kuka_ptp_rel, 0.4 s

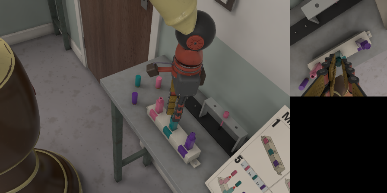R joints 43 25 30 84 0 41 -11, 477 -419 110, 0 0 -100, -53 -85 0, 14. Torso joints 261. Base. Camera 92 -730 729, 43 50 -76, 81 -59 7

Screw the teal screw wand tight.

PTP_REL {A1 -0.08, A2 -0.09, A3 0.17, A4 -0.03, A5 0.07, A6 -0.01, A7 46.99}
GRIP(9.2)
